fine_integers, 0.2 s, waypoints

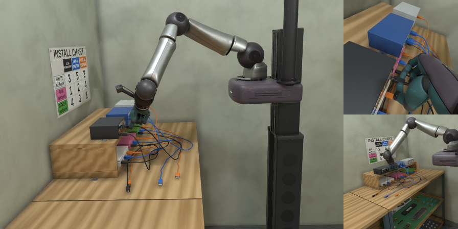R 589 144 145, 39 -3 -92, -1 -100 3, 2, tips 18 34 106, 18 57 108, 7 45 63, -10 43 56, -22 42 51. Base. Camera 341 1432 496, 5 -97 -22, -100 -4 -5
58902,14370,14515,30506,-69,6118,180,1788,3415,10621,1843,5679,10810,675,4512,6256,-1042,4290,5586,-2191,4154,5100,0,0,0

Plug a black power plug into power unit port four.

59334,14342,14551,30505,-54,6149,0,1982,5009,9669,2213,4078,9747,676,4463,6282,-1018,4238,5600,-2131,4081,5117,3,2,0
